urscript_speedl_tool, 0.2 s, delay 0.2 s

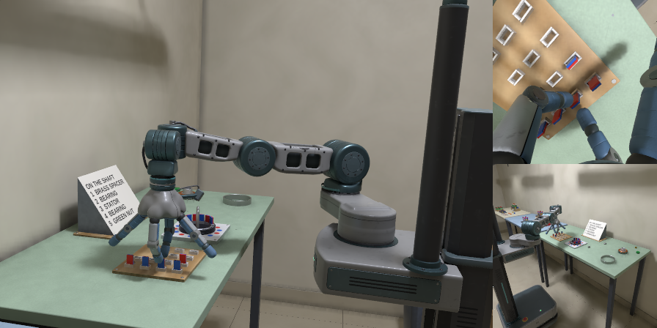R -184 404 1077, 0 100 1, -20 1 -98, 14, tips 0 -16 157, 124 0 138, 0 17 157, -124 0 138. Base. Camera 456, 1 16 99, 100 -5 0

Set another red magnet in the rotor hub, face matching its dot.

speedl(in_tool([0.001, 0.001, 0.006, 0.00, 0.00, 0.00]), a=5)
rq_move(233)
set_thumb([0.000, 0.000, 0.000])
set_index([0.000, 0.000, 0.000])
set_middle([0.000, 0.000, 0.000])
set_ring([0.000, 0.000, 0.000])
set_base([0.000, 0.000, 0.00])
